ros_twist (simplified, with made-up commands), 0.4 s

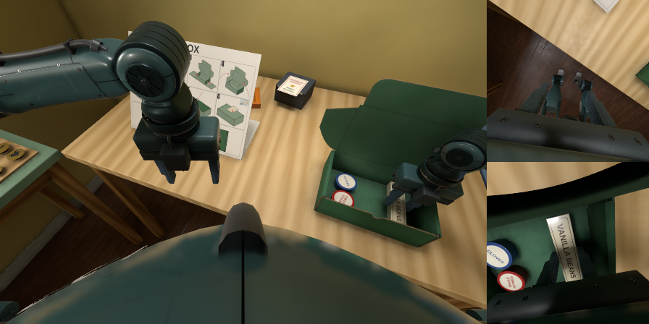R 355 -397 34, 1 1 -100, -38 -92 -1, 34. L 322 90 207, 0 0 -100, -1 -100 0, 69. Base. Head 0 52. Camera 105 0 526, 62 0 -79, 0 -100 0

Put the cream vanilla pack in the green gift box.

right_twist: {linear: {x: 0.001, y: 0.000, z: -0.014}, angular: {x: 0.00, y: -0.01, z: -0.01}}
right_gripper: {position: 0.030}
left_twist: {linear: {x: 0.000, y: 0.000, z: 0.000}, angular: {x: 0.00, y: 0.00, z: 0.00}}
left_gripper: {position: 0.069}
cmd_vel: {linear: {x: 0.000, y: 0.000}, angular: {z: 0.000}}
head: {pan: 0.00, tilt: 0.00}
